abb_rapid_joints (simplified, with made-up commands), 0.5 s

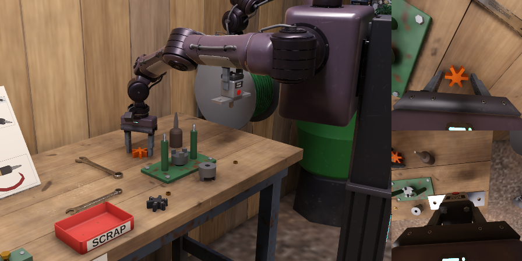R joints 138 48 -123 130 -74 26 2, 375 -193 227, 0 0 -100, -27 -96 0, 56. L joints 89 -9 -126 37 -65 27 62, 610 18 20, 0 0 -100, 99 15 0, 68. Torso joints 754. Base. Camera -168 1164 578, 42 -84 -33, -89 -45 1
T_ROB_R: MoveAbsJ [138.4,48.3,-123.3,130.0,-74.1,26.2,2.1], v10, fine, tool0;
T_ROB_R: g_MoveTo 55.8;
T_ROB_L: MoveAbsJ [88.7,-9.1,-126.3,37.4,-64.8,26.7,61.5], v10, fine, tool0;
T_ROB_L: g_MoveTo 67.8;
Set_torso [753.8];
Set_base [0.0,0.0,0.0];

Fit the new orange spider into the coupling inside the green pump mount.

T_ROB_R: MoveAbsJ [138.7,48.3,-123.1,130.0,-74.4,26.6,2.1], v10, fine, tool0;
T_ROB_R: g_MoveTo 45.8;
T_ROB_L: MoveAbsJ [89.4,-8.5,-125.7,38.5,-65.2,26.3,61.7], v10, fine, tool0;
T_ROB_L: g_MoveTo 48.8;
Set_base [0.0,0.1,0.0];
